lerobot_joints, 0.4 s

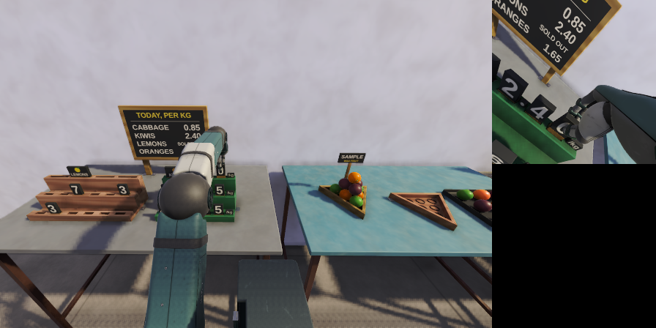R joints 91 33 64 42 0, 58 -701 197, 0 -8 -100, -3 -100 8, 6, tips 14 35 124, 24 56 126, 6 57 125. Torso joints 491. Base. Head -90 28. Camera -60 82 630, 0 -88 -47, -100 0 0
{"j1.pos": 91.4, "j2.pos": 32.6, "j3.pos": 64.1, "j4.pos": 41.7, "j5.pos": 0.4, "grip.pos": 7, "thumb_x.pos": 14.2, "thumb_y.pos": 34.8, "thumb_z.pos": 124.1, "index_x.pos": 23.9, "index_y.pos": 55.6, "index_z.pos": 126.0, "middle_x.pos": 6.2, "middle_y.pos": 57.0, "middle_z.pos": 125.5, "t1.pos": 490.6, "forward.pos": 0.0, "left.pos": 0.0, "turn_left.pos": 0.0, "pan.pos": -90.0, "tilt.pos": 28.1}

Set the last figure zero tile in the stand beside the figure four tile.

{"j1.pos": 91.4, "j2.pos": 32.7, "j3.pos": 65.7, "j4.pos": 40.0, "j5.pos": 0.4, "grip.pos": 0, "thumb_x.pos": 16.3, "thumb_y.pos": 46.8, "thumb_z.pos": 120.1, "index_x.pos": 22.9, "index_y.pos": 48.6, "index_z.pos": 123.0, "middle_x.pos": 6.2, "middle_y.pos": 52.0, "middle_z.pos": 122.5, "t1.pos": 490.5, "forward.pos": 0.0, "left.pos": 0.0, "turn_left.pos": 0.0, "pan.pos": -90.0, "tilt.pos": 28.1}
